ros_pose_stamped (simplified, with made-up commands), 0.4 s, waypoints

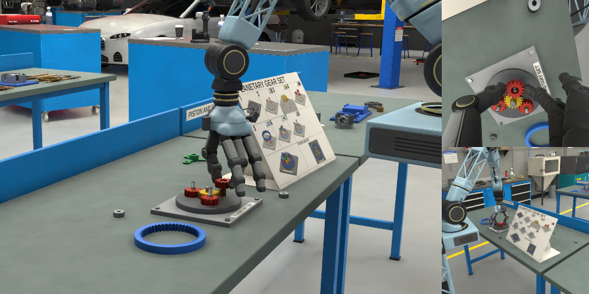R 492 290 932, -1 -1 -100, -95 30 1, 34, tips 0 -31 176, 30 95 176, 0 27 178, -30 94 177. Camera -345 1546 1351, 55 -81 -22, -82 -57 3
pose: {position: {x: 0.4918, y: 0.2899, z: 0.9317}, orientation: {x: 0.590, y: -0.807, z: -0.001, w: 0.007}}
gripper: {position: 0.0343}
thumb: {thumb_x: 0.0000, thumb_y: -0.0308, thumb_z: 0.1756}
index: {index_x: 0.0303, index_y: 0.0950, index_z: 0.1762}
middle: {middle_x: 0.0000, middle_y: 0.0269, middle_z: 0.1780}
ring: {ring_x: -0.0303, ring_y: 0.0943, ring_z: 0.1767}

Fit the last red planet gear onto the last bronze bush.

pose: {position: {x: 0.4924, y: 0.2927, z: 0.9277}, orientation: {x: 0.587, y: -0.810, z: -0.006, w: -0.001}}
gripper: {position: 0.0199}
thumb: {thumb_x: 0.0000, thumb_y: -0.0203, thumb_z: 0.1723}
index: {index_x: 0.0303, index_y: 0.0952, index_z: 0.1761}
middle: {middle_x: 0.0000, middle_y: 0.0091, middle_z: 0.1727}
ring: {ring_x: -0.0303, ring_y: 0.0942, ring_z: 0.1768}
